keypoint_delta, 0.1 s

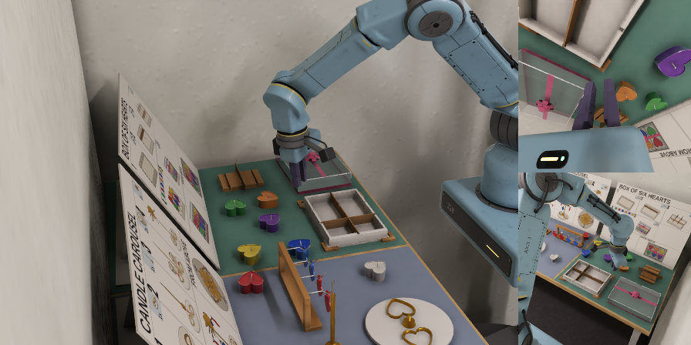R 54 679 1274, 9 100 3, -55 7 -83, 13. Camera 745, -2 46 89, 100 4 0

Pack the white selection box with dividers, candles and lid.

R453501541501500492483500508
